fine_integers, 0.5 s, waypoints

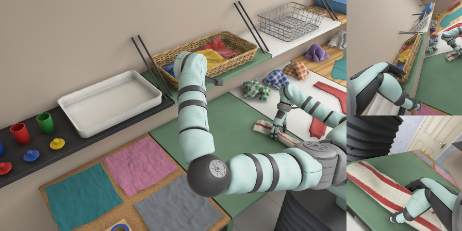R 426 -182 17, -21 -2 -98, -9 100 0, 60, tips 13 3 105, 18 75 106, 3 76 105. L 475 288 460, 13 -11 -98, -75 64 -17, 70, tips 12 2 104, 18 -80 105, 3 -81 105. Base. Camera -146 796 1028, 64 -42 -65, -58 -81 -4
42625,-18206,1655,1240,-29269,206,6027,1269,255,10471,1763,7524,10553,324,7559,10545,47534,28832,45954,-12843,27758,-2420,6968,1246,198,10441,1802,-7996,10521,333,-8064,10519,0,0,0

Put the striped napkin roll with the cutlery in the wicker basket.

42631,-18203,1655,1240,-29269,206,4502,1269,991,10471,1759,6701,10552,328,6599,10547,47602,28742,45979,-12902,27763,-2415,6916,1255,176,10440,1796,-7927,10514,337,-8084,10519,6,0,-1
